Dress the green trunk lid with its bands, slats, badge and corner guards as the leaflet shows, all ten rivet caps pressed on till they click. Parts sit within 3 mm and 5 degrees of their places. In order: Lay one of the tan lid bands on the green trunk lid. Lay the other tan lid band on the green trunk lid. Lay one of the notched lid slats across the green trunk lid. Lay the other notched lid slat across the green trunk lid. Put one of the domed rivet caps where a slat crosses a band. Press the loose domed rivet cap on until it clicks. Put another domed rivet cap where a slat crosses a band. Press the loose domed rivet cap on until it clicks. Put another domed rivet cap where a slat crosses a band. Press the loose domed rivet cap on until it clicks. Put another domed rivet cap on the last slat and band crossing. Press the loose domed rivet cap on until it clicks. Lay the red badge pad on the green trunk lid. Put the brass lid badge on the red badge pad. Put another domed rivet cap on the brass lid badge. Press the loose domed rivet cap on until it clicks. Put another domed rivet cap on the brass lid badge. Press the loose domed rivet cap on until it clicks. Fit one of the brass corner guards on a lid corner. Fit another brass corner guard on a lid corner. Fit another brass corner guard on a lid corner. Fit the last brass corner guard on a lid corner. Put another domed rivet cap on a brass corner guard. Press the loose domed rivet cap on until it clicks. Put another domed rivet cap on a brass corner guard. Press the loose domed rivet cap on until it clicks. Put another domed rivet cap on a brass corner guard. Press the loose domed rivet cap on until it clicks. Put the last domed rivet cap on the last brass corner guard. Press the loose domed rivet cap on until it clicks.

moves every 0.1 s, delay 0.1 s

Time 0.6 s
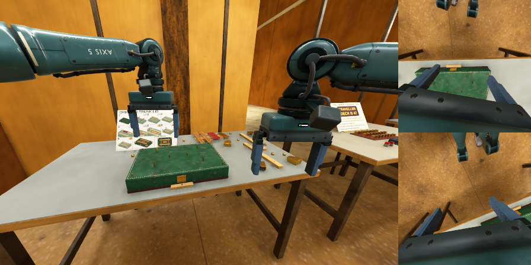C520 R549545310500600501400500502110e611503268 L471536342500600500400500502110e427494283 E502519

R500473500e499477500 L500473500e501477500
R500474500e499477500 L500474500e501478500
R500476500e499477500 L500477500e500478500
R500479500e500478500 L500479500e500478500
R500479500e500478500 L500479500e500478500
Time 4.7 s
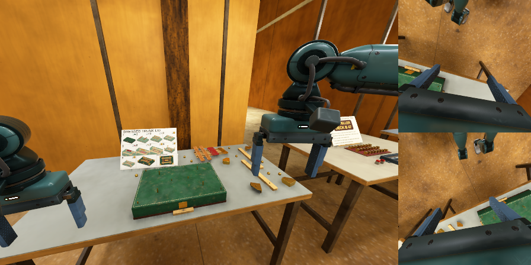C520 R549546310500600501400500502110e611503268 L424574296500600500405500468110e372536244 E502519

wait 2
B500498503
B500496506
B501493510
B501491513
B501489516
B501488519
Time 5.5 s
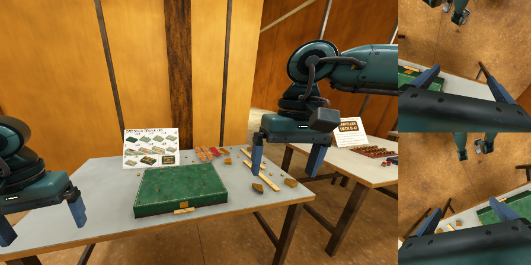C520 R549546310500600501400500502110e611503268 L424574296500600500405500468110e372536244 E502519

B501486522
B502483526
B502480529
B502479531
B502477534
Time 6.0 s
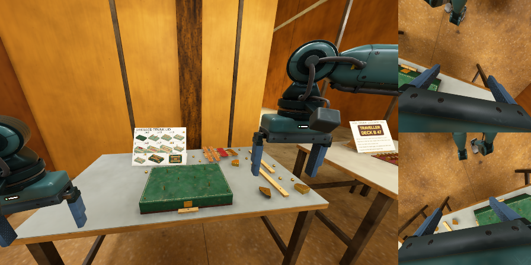C520 R549546310500600501400500502110e611503269 L424574296500600500405500468110e373536243 E502519

B503476537
B504474540
B504472543
B503470545
B503469547
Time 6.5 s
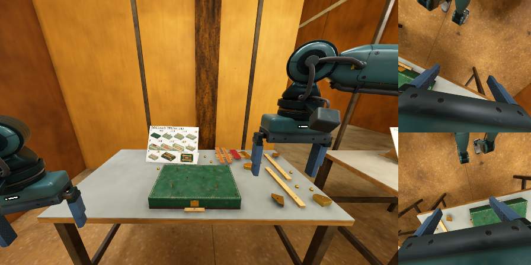C520 R549546310500600501400500502110e611503268 L424574296500600500405500468110e372536244 E502519

B504468549
B505466551
B505464554
B505463555
B505463557
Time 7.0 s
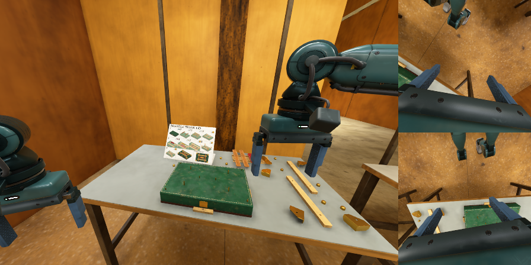C520 R549546310500600501400500502110e611503268 L424574296500600500405500468110e372536244 E502519

B505462558
B505461559
B505460561
B505460561
B506458563
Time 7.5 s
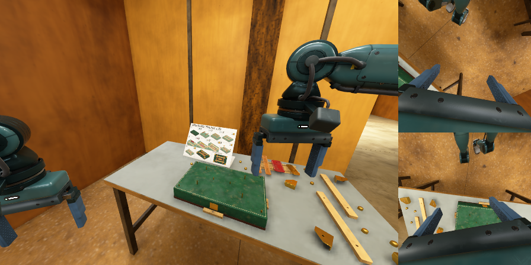C520 R549546310500600501400500502110e611503268 L424574296500600500405500468110e372536244 E502519

B506458563
B506458563
B506459563
B506458564
B505458564
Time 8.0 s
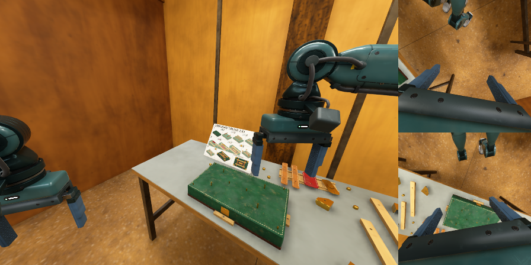C520 R549546310500600501400500502110e612503271 L424574296500600500405500468110e373536241 E502519

B505458564
B506459563
B506459563
B506459562
B505460560
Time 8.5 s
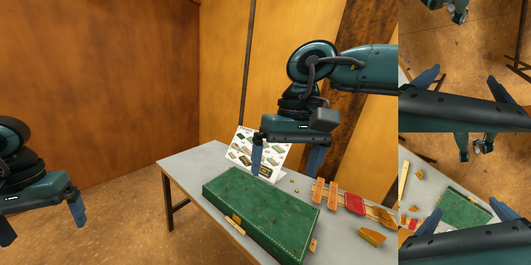C520 R549546310500600501400500502110e611503268 L424574296500600500405500468110e372536244 E502519

B505460559
B505461559
B505462557
B505463557
B505465554
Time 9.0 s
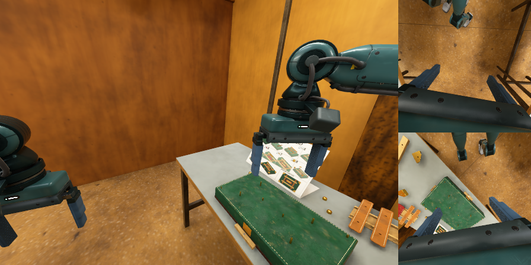C520 R549546310500600501400500502110e611503268 L424574296500600500405500468110e372536244 E502519

B505465553
B504466551
B504468549
B503470546
B503471544
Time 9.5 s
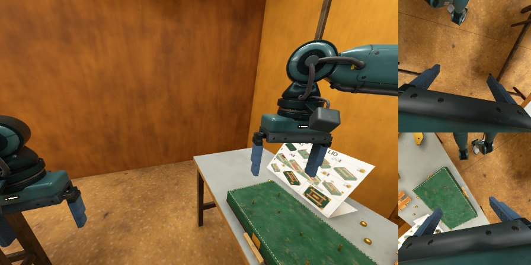C520 R549546310500600501400500502110e610503268 L424574296500600500405500468110e372536244 E502519

B503473541
B503475538
B503476535
B503478533
B502480530
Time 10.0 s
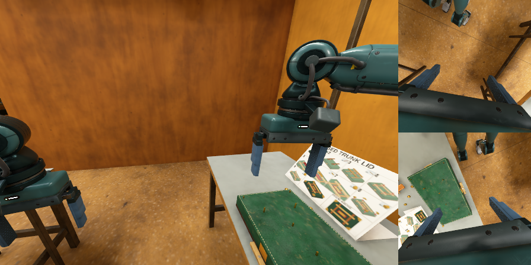C520 R549546310500600501400500502110e611503270 L424574296500600500405500468110e373536243 E502519

B502482527
B501484524
B501487521
B501489518
B501491514
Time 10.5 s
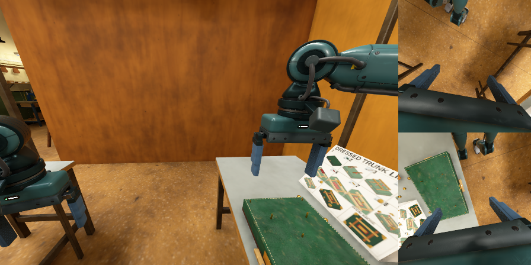C520 R549546310500600501400500502110e611503268 L424574296500600500405500468110e372536244 E502519

B501492511
B501494508
hold
hold
hold
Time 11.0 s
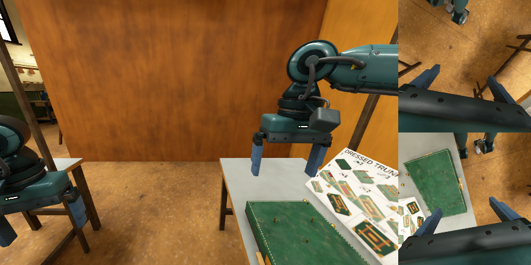C520 R549546310500600501400500502110e611503268 L424574296500600500405500468110e372536244 E502519

hold
hold
E500501
E493514
E481541
E467572
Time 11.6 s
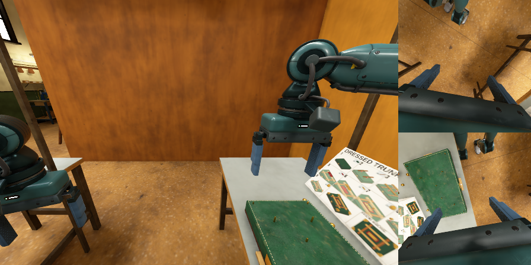C520 R549546310500600501400500501110e611503269 L423573296500600500405500468110e372535244 E502520

E458591
E460589
E471564
hold
hold
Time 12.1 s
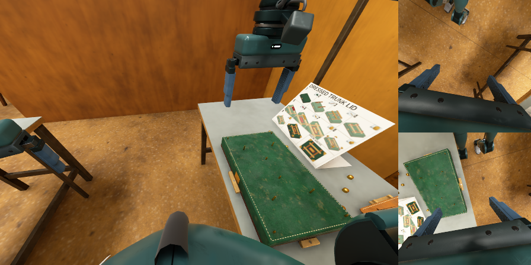C543 R533536320500600501401500483110e601493290 L412564283500600500412500452110e370526223 E491542

hold
hold
hold
hold
R507499499500501500460
R516500499500503500460
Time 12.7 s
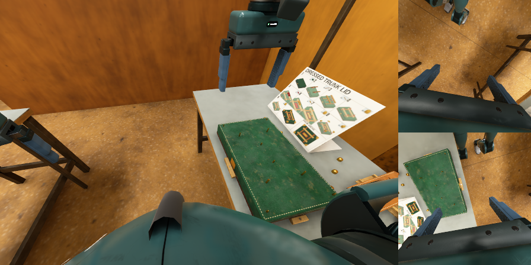C545 R531535321500600501402500481110e600492293 L411563282500600500414500450110e371525220 E490545

R530508498500506500460
R542517497500508500460
R551525495500511500460e541528478
R554528495500513500468e541532474
R555529495499514500500e538538473
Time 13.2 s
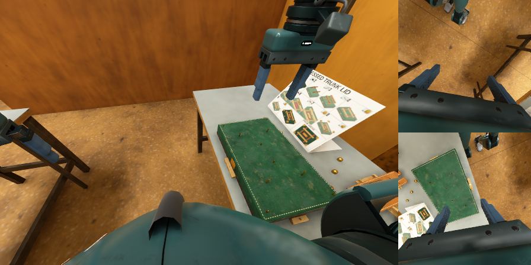C545 R550542320500600501400500495068e613501286 L411563282500600500414500450110e370525220 E490545

R556529495499515500500e535543471
R555529495499516499500e530543470
R554529495500516499500
R554529495500517499500
R554529495500517499500
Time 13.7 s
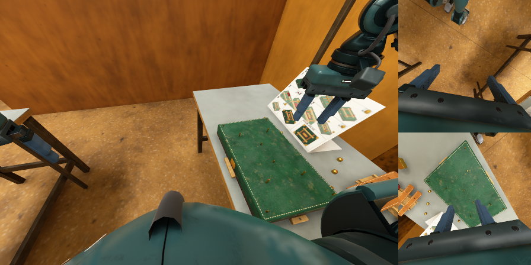C545 R576556318499600501402499520050e631523271 L411563282500600500414500450110e371525220 E490545

R553528496499518499500
R554529496499518499500
R554529496500518499500
R554528495500518500500e502520469
R554528495500518500500e502506468
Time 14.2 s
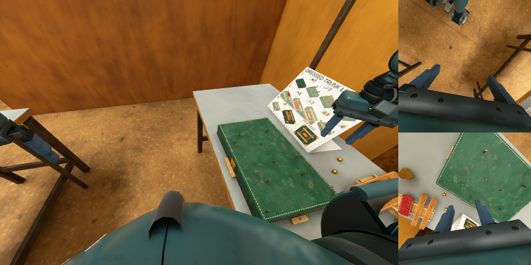C545 R607573316500600500415499553050e636544254 L411563282500600500414500450110e370525220 E490545

R555528495500519499500e501501471
R554527496500518498500e500502479
R555528496500518499500e499504485
R555529496500517499500e499504489
R554529496500517499500e499503494
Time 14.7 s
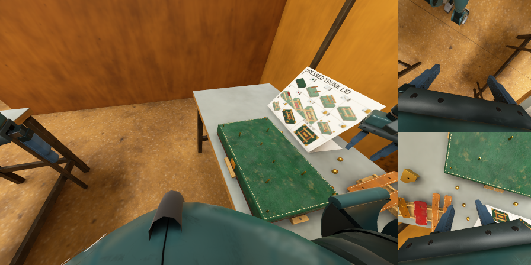C545 R632585314500600500434500576050e637547241 L411562282500600500414500450110e371525220 E490545

R554529496500516499500e500501500
R555528497501515500500e500500503
R556529496501514499500e501497508
R555529497501514499500e501494514
R554529497500512499500e501491523
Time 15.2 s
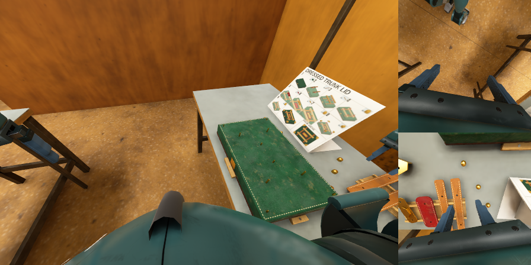C545 R664602311499600500461500592050e637547241 L411563282500600500414500450110e370525220 E490545

R553529498500510499500e500488533
R545527498500506499500e498486537
R536525499e496484541
R525519501501500498500
R515515503
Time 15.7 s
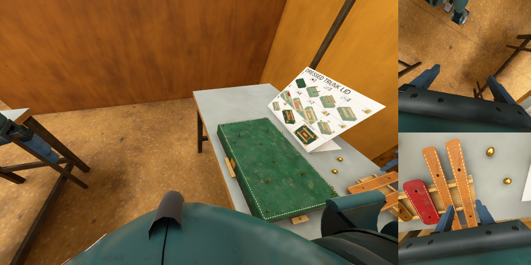C545 R686617310499600499472501596050e636541257 L411563282500600500414500450110e370525220 E490545

R507510503501500499500
R503506502
hold
hold
hold
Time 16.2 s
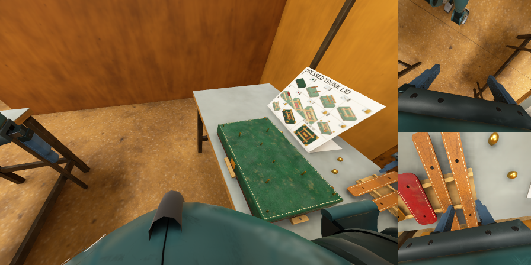C545 R689621310500600499472500596050e634540267 L411562282500600500414500450110e371525220 E490545

R500500500
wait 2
R496503499
R492506499
R487510499501500500500
R486513499
R491516500
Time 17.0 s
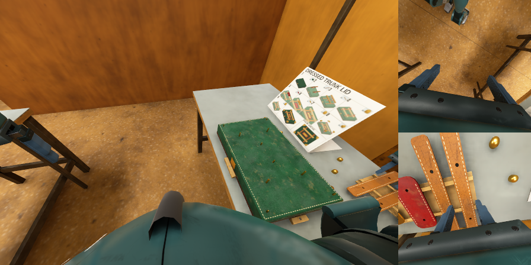C545 R686623310500600500472500596050e635540262 L411562282500600500414500450110e371525220 E490545

R497517500
R500514500
R500509500
R500504501
hold
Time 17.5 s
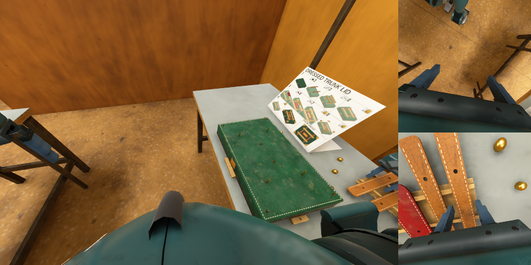C545 R683631310500600500472500596050e634540265 L411562282500600500414500450110e371525220 E490545

R500500500
R500500499500499500460
R500500500500499500460
R500500500500500500460
R500500500500500500464
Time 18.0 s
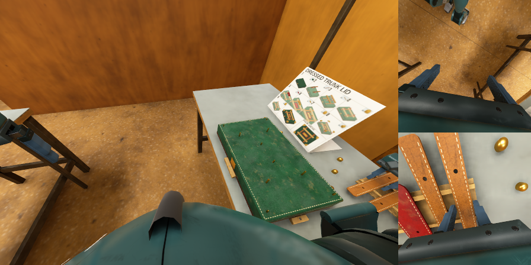C545 R683631310500600500471499596036e634540265 L411562282500600500414500450110e371525220 E490545

hold
hold
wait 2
R499493500
R497484500
R490472501500500501500e508502466
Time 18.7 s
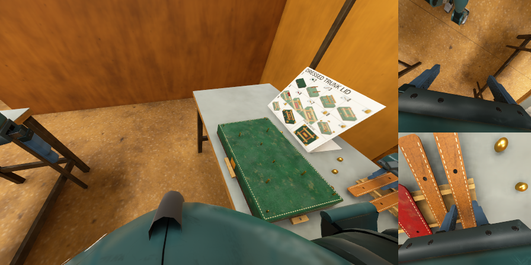C545 R683630310500600500471500596035e635540264 L411562282500600500414500450110e370525220 E490545

R485463502500501501500e506503463
R473459504
R458463507
R445472510499501500500
R437483512
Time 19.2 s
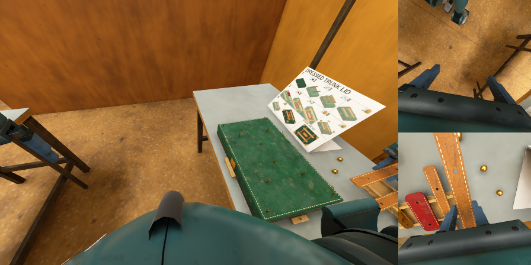C545 R674614311500600501472499596035e637542246 L411562282500600500414500450110e370525220 E490545

R434493515499501500500e500501496
R434499518e500501505
R435501521500501501500e500499515
R436501524
R438501528500501501500
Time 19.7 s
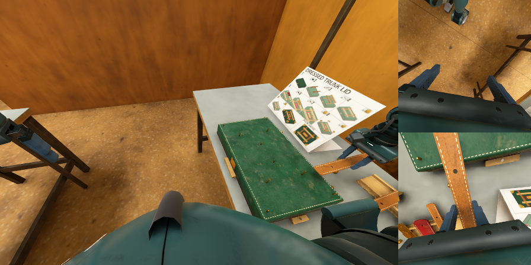C545 R642607318501600501474500597035e637542245 L411562282500600500414500450110e371524221 E490545

R438501531
R441500533500501500500
R443500535500502500500
R445499538
R446500540500501500500e477491555
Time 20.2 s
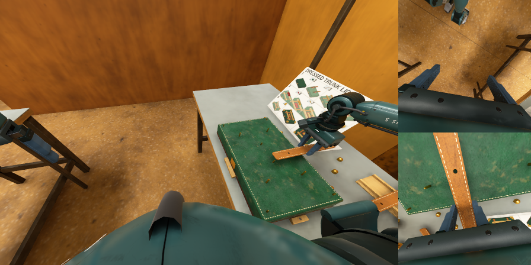C545 R607607335501600501476500597035e634537266 L411563282500600500414500450110e371525220 E490545

R448500543e471491557
R450499545e467491553
R456499542501501500500e465496548
R463499538e467497538
R473500529
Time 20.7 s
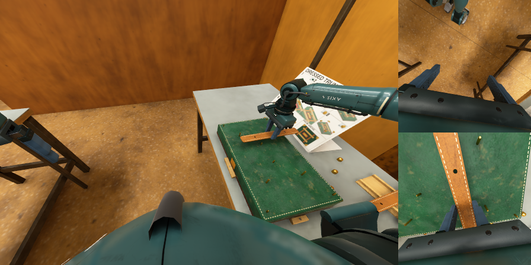C545 R581607356501600500478500598035e619534294 L411563282500600500414500450110e371525220 E490545

R482499520
R490499511
R496500505
hold
hold
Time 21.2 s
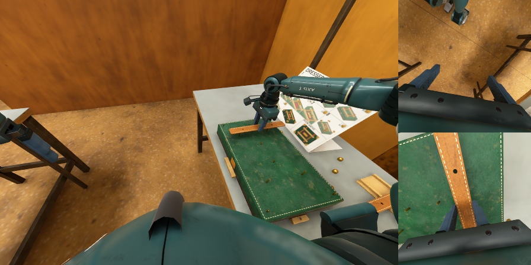C545 R572607366500600500478500598035e609533303 L411562282500600500414500450110e371525220 E490545

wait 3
R499500500
R498501499
R496502499500499501500
R496503498
R496504498500500501500
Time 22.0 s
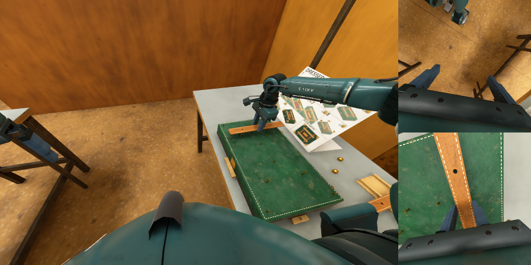C545 R571607366500600501478499597035e609533303 L411562282500600500414500450110e371525220 E490545

R498505499
R499505499
R499505500
R499506500
R500506500
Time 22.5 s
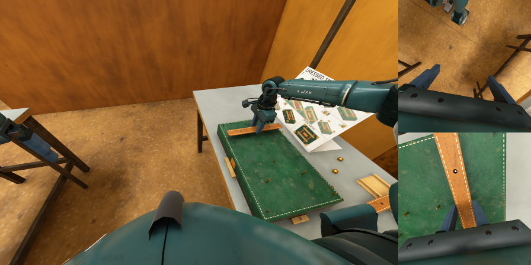C545 R570609365499600501478499597035e609534303 L411562282500600500414500450110e371525220 E490545

R501506500
R500505500
R500505500
R500505500
R500506500
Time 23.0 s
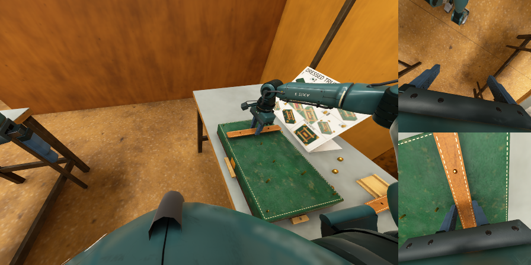C545 R570613365499600500478499597035e609535304 L411562282500600500414500450110e371525220 E490545

R500506500
R500506500
R500505500
R500504500
hold
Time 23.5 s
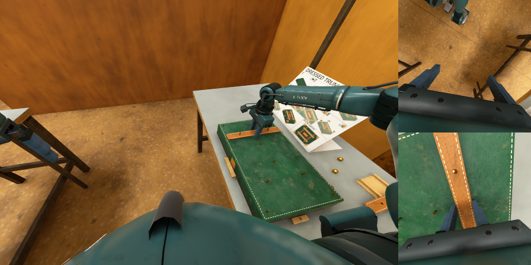C545 R570616365499600500478499597035e608537304 L411562282500600500414500450110e371525220 E490545

R500501500
hold
hold
R500500500500500500510
hold
hold
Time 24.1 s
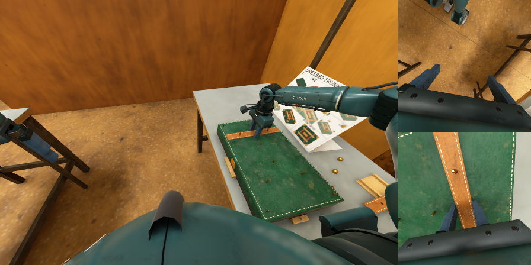C545 R570616365499600501478499597037e608537304 L411562282500600500414500450110e371525220 E490545

hold
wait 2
R502493499500502500500
R506486496500505500500
R517483489500512500500
R529485482500519500505
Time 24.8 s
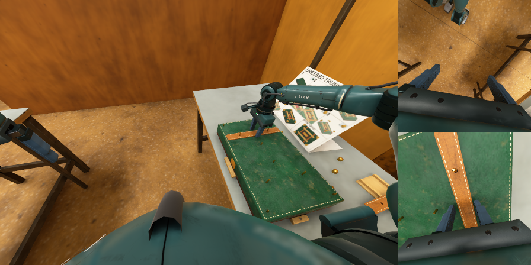C545 R570614365499600501480499598045e609536303 L411562282500600500414500450110e371525220 E490545

R538491476500525500500
R542498474500529500500
R541503474500531500500
R540504475499532500500
R539504475499533499500
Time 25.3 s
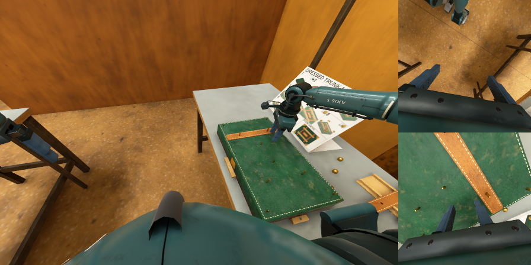C545 R589610353499600501525499597046e623535288 L411562282500600500414500450110e371525221 E490545

R538504476500533499500
R536504477500533500500
R537503477500534500500
R535503477500533500500
R535504477499534499500
